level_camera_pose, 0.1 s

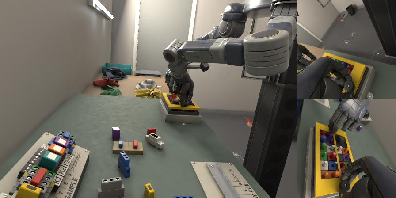R 158 244 1033, 0 100 0, -52 0 -85, 16, tips 14 31 124, 25 61 124, 5 63 124, -10 40 64, -21 39 58. L 169 243 832, 0 100 0, -52 0 -85, 17, tips 14 -31 124, 24 -63 125, 6 -61 124, -10 -40 64, -21 -39 58. Base. Camera 1179, 2 28 96, 100 -8 0
R539561508500600500448500415016t500500500i500500500m500500500r500500500l500500500 L542561458500600500448500415017t500500500i500500500m500500500r500500500l500500500 B500500500

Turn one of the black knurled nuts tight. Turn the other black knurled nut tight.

R539561508501600500430501429000t509550467i495477488m500474486r500500497l501501497 L542561458500600500430500429001t506460480i497520492m500518492r500500497l501499498
